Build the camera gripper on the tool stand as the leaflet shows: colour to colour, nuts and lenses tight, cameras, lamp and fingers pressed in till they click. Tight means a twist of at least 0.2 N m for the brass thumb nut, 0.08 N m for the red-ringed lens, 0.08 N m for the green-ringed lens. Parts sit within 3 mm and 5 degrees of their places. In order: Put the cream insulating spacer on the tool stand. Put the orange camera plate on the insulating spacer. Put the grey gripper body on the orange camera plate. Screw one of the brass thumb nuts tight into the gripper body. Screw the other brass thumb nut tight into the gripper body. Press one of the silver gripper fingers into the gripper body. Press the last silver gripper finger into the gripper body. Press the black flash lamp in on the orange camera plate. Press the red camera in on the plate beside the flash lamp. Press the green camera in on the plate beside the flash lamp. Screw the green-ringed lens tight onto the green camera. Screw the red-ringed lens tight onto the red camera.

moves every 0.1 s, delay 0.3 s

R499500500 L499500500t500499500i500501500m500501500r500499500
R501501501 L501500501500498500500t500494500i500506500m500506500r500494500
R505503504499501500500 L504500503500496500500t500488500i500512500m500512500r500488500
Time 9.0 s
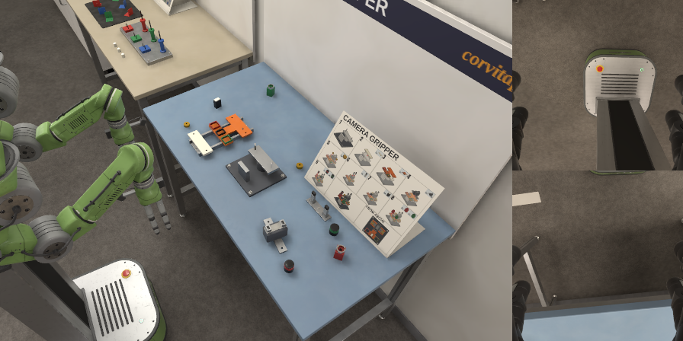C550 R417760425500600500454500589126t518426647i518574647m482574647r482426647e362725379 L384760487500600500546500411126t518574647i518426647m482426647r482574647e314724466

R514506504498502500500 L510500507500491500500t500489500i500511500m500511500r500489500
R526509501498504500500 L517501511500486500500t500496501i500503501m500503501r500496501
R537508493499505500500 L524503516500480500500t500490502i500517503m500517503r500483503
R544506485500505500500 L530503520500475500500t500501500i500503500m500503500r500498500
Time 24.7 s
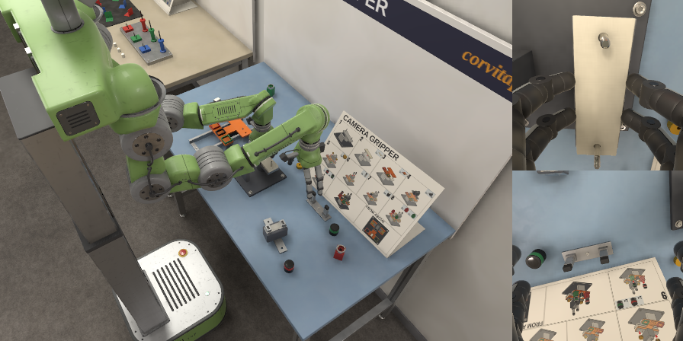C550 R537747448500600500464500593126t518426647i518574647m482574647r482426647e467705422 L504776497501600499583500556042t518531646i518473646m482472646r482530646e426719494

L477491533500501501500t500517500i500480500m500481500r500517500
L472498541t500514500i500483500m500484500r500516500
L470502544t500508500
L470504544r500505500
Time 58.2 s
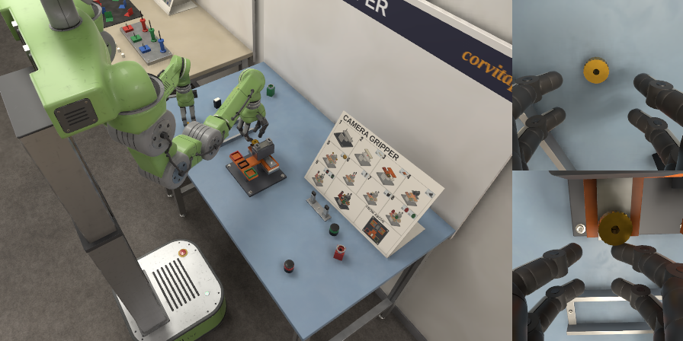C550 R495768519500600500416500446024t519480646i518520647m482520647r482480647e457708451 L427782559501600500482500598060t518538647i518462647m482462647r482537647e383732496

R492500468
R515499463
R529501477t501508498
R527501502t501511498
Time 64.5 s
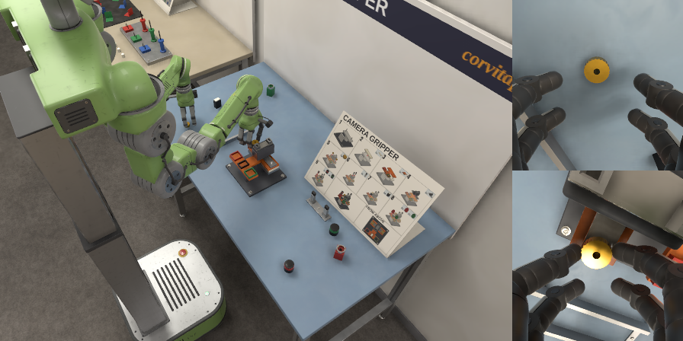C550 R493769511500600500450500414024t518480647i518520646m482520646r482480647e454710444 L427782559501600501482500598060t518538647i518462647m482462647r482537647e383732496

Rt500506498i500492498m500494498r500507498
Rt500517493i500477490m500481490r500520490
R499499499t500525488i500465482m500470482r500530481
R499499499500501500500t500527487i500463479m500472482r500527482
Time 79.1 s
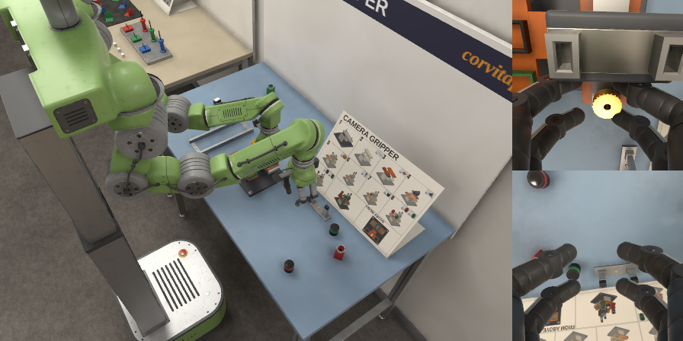C550 R530738425500600499454501589034t518475647i518525647m482525647r482476646e458701413 L509768483501600500584499555024t519520646i518480647m482481646r482522647e433715488

L499499494t499491498
Lt500498500
hold
hold
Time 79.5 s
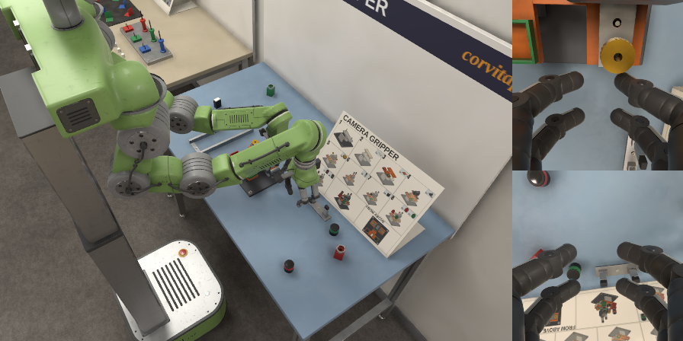C550 R531740423500600500455500589034t518475647i518525647m482525647r482476646e458701413 L515769474500600500584500554023t518519646i518480647m482481646r482520647e437712484

L499500503t500501500
L499500503
hold
hold
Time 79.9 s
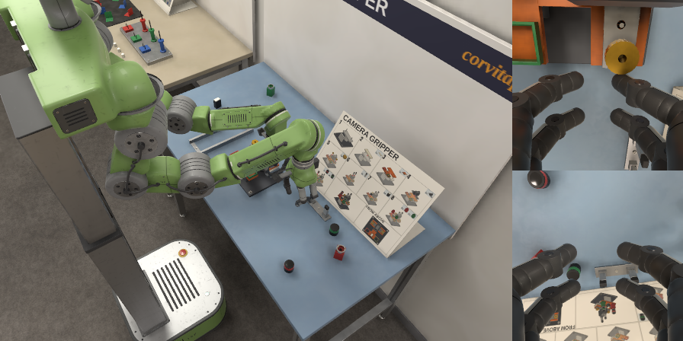C550 R530739424500600500454500589034t518475647i518525647m482525647r482476646e458701413 L513768475500600500584500554023t518519647i518480647m482481646r482520647e437712484

hold
hold
L511499510
L521499520
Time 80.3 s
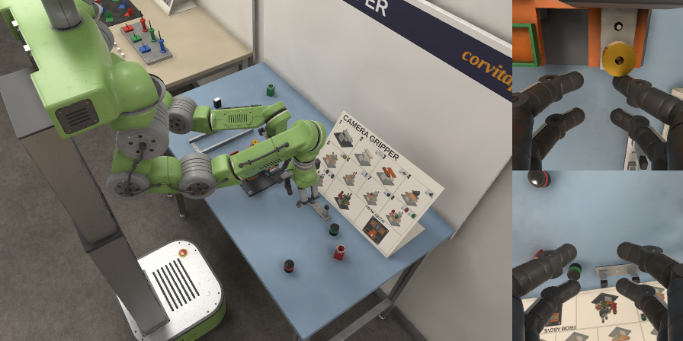C550 R531739424500600500455500589034t518475647i518525647m482525647r482476646e458701413 L514768475500600500584500554024t518520647i518480647m482481646r482520647e437712485

L506499531
L483499535
L469500522i500509498
L470499496i500512497
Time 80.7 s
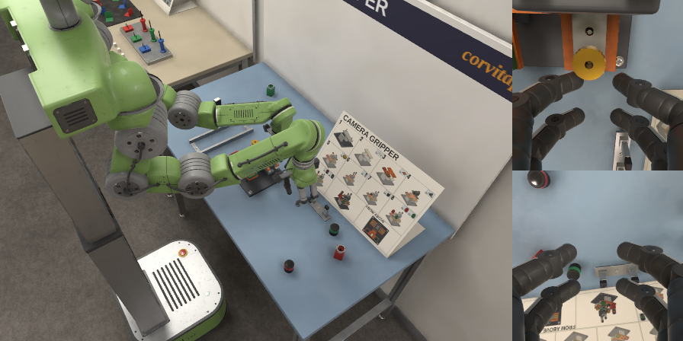C550 R530739424500600500454500589034t518475647i518525647m482525647r482476646e458701413 L519768480500600499584500554027t518520647i518477648m482481646r482520647e441709486

L490500474i500504499m500499501
L514500463i500501500
L528500479i500499500
L527500500t498491498
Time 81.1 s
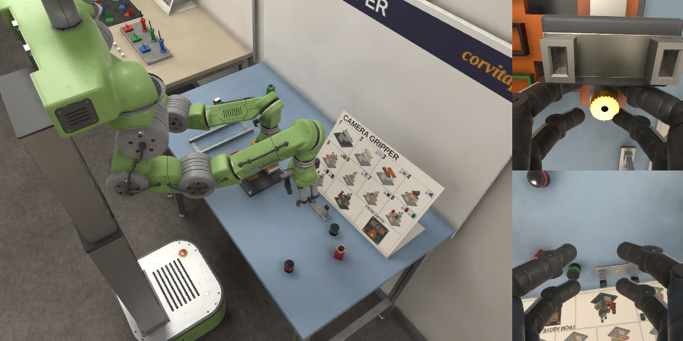C550 R530739424500600500454500589034t518475647i518525647m482525647r482476646e458701413 L509768485501600500584499554023t518520647i518481646m482481646r482524648e432715489

L506499526i500499500
L482498536t500499500
L467499525i500507499
L469499499i500512498
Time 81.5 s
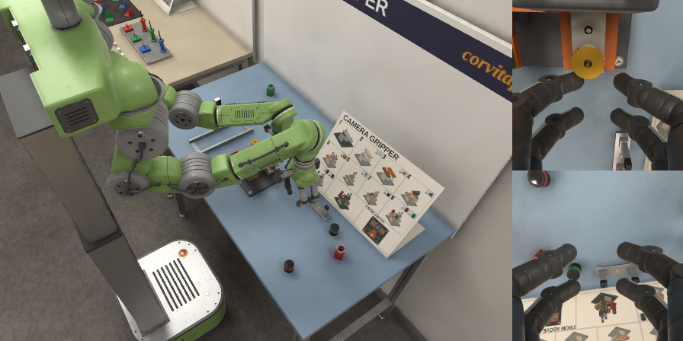C550 R531739423500600500455500589034t518475647i518525647m482525647r482476646e458701413 L519768480499600500584500554026t518520647i518478647m482480647r482520647e441708486

L491500475i500504499
L515501463
L529500478
L527500499i500499500
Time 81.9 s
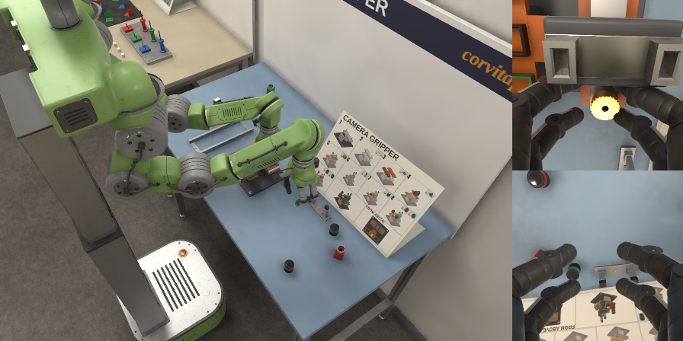C550 R530739425500600500454500589034t518475647i518525647m482525647r482476646e458701413 L509768485501600500584499554024t518520647i518480647m482480647r482525648e432715489

L506499525
L481499537
L467500526i500506499
L469499500i500512498
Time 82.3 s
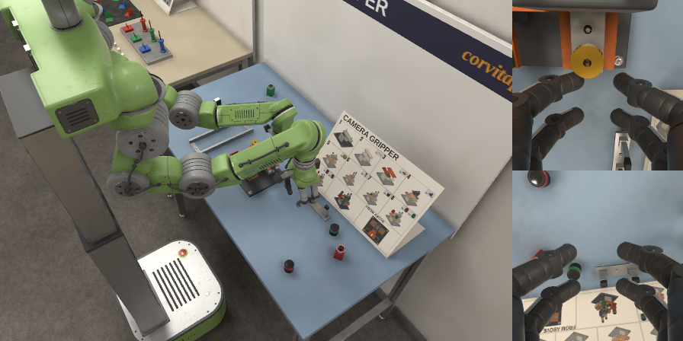C550 R531739423500600500455500589034t518475647i518525647m482525647r482476646e458701413 L519768480499600500584500554026t518520647i518478647m482480647r482520647e441708486

L491500474i500504500
L515500463i500501500
L529500479
L527500499
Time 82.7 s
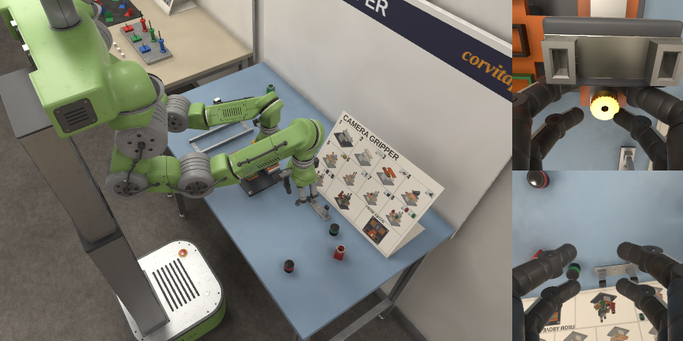C550 R530739425500600499454501589034t518475647i518525647m482525647r482476646e458701413 L509768483501600499584499554024t518520647i518480647m482480647r482523647e433715488

L506499525
L481498537
L466499526
L469499501i500513498
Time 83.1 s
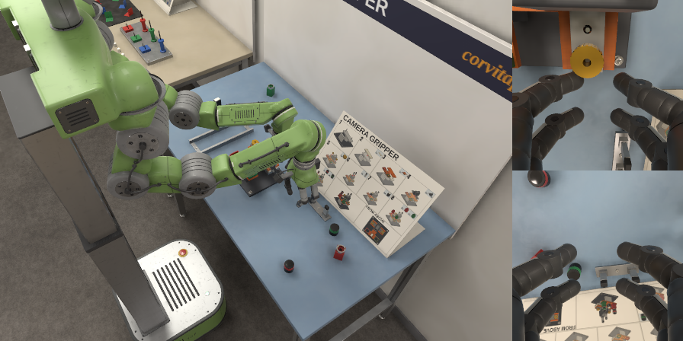C550 R531739423500600500455500589034t518475647i518525647m482525647r482476646e458701413 L519768480499600500584500554026t518520647i518479647m482480647r482520647e442708486

L491500475i500504499
L516501463i500501500
L529500478r500496499
L527499498i500499500
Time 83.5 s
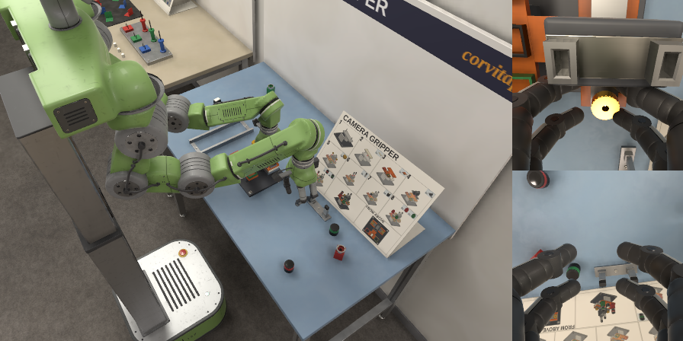C550 R530739425500600500454500589034t518475647i518525647m482525647r482476646e458701413 L509768485501600500584499554024t518520647i518480647m482480647r482525648e432715489

L506499525t499496499
L481498537t500499500
L466500527i500504499
L468499503i500512497
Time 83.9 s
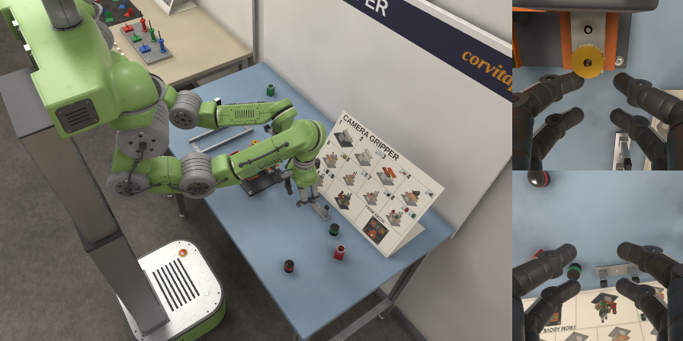C550 R531739423500600500455500589034t518475647i518525647m482525647r482476646e458701413 L519768480499600500584500554025t518520647i518479647m482480647r482520647e441708486

L490500476i500504499
L514500463500499501500i500501500
L523500477501494501500
L522498491499489500500t498496499r500499500
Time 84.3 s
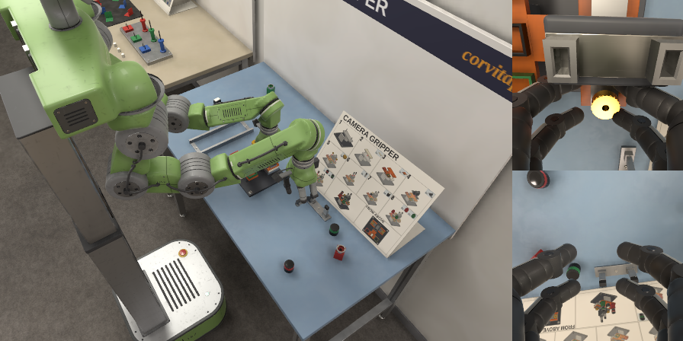C550 R530738425500600499454501589034t518475647i518525647m482525647r482476646e458701413 L509768483501600499584499555023t518520647i518480646m482480647r482523647e433715488

L510500504500485500500t498492498
L500498510500484499500t499498499
L493499513499484499500
L492499513499485499500t500501500
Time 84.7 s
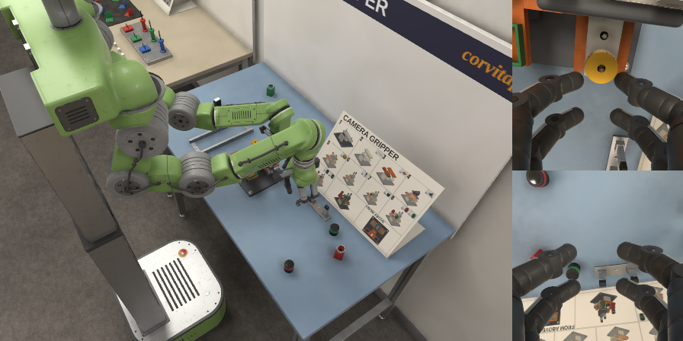C550 R531739423500600500455500589034t518475647i518525647m482525647r482476646e458701413 L518768479500600500575500566024t519520647i518480647m482480647r482520647e440710486

L494499509500485500500
L497499505500485500500
L499499502500491500500
L499500500
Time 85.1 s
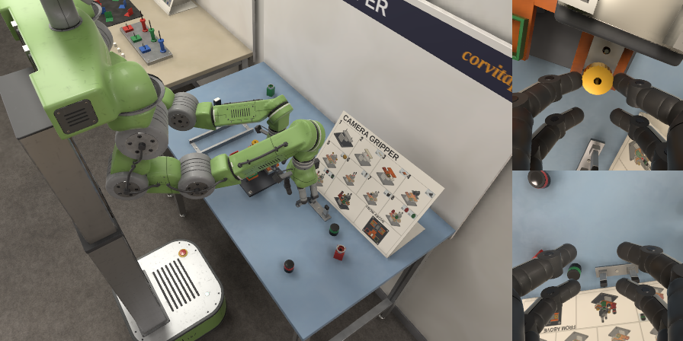C550 R530739424500600500454500589034t518475647i518525647m482525647r482476646e458701413 L515768483500600500557500582024t518520647i518480647m482480647r482520647e438712488

hold
L498499500500500500500
L498499501t500497500m500504500r500497500
Lt500495500m500506500r500495500
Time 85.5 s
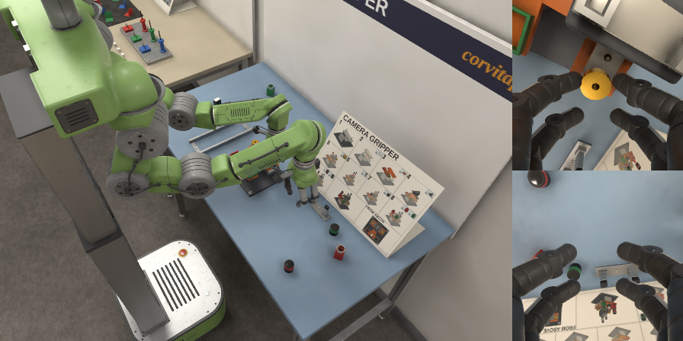C550 R531739424500600500454500589034t518475647i518525647m482525647r482476646e458701413 L515768484500600500550500586025t518520647i518479647m482480647r482520647e438712488

Lt500495500m500506500r500495500
Lt500500499m500506500r500495500
Lt500499500m500502500r500497500
Lt500489496i500516494m500514493r500486494
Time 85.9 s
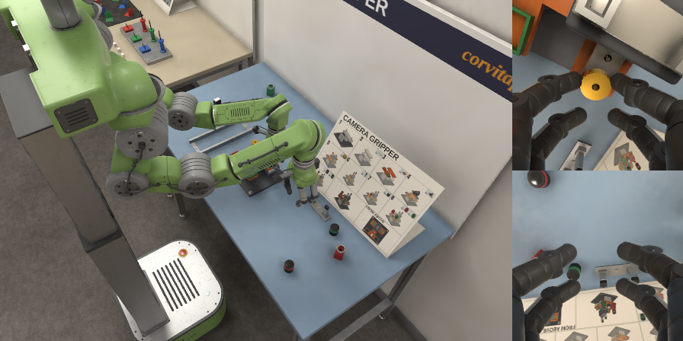C550 R530739424500600500454500589034t518475647i518525647m482525647r482476646e458701413 L515768484500600500550500586022t518517647i518479647m482484647r482517647e438712488

Lt500479491i500529487m500527485r500474486
Lt500472485i500538479m500533478r500468479
L499499500500501500500t500474486i500536480m500526483r500474483
L499498498500507500500t500475487i500535481m500525484r500475484
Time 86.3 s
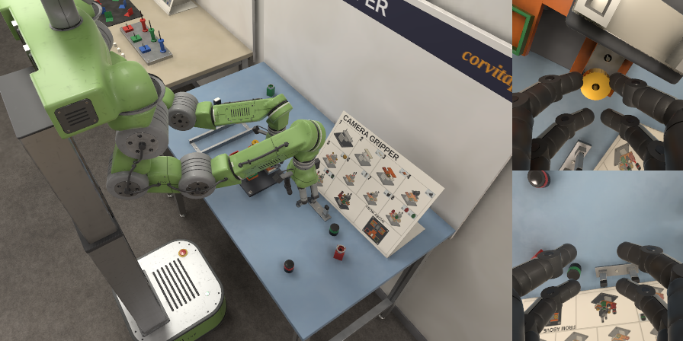C550 R531739424500600500454500589034t518475647i518525647m482525647r482476646e458701413 L515769484500600500550500586018t519515646i518481646m482495643r482506643e438712488

L499498495500513499500m500525485r500475485
L499499495500517499500t499476488i500535482m500524485
L499499500500499500500
L499499501
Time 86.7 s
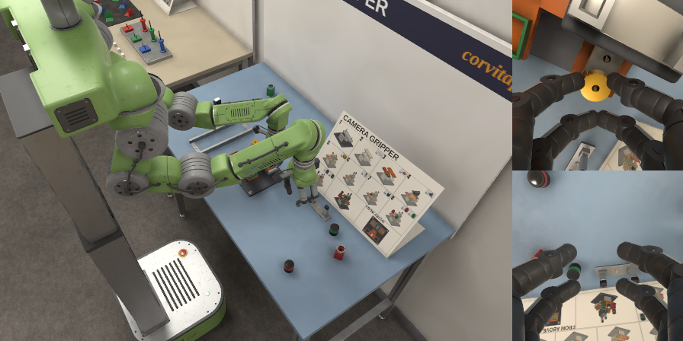C550 R531739424500600500454500589034t518475647i518525647m482525647r482476646e458701413 L515769484500600500556500583016t519514646i518482646m482496642r482506643e438712488

hold
hold
hold
L500498496500507500500
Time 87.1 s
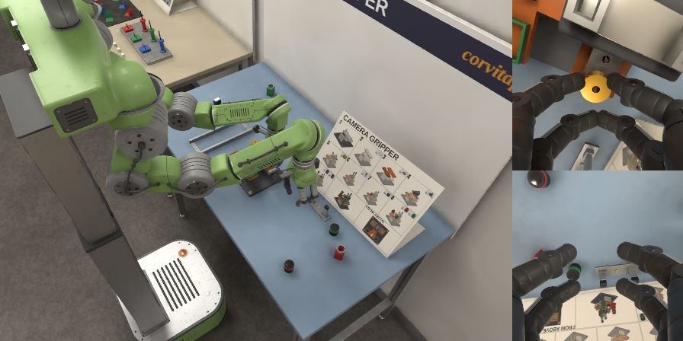C550 R530739424500600500454500589034t518475647i518525647m482525647r482476646e458701413 L515769484500600500557500582015t519514646i518482646m482496643r482506643e438712488

L501498494500514500500i501533483r500476486
L501498493499517499500
L500498493499518499500t498477488i501533483m500523486r500477486
L499498494500518500500i501533483
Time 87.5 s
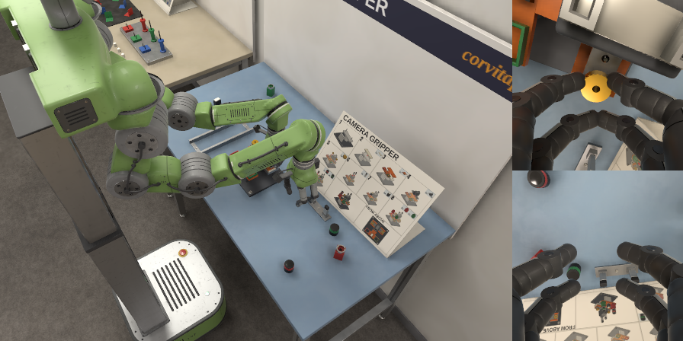C550 R530739424500600500454500589034t518475647i518525647m482525647r482476646e458701413 L515769483500600501562500578016t520514646i518482646m482496643r482506643e438712488

L499498494500518500500i501532483
L499498493499518500500i502532483
L499498493499518499500i502532483
L498498494500518499500i502532483
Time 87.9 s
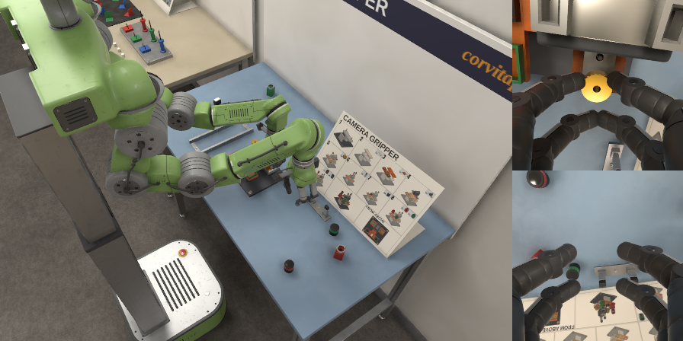C550 R530739424500600500454500589034t518475647i518525647m482525647r482476646e458701413 L514769483500600500579500561016t521514646i518482646m482496643r482506643e438712488

L498498493500519500500i502533483
L498498492499519500500
L499498491499518500500
L499498490499518500500t498480490i500529485m500522487r500478487
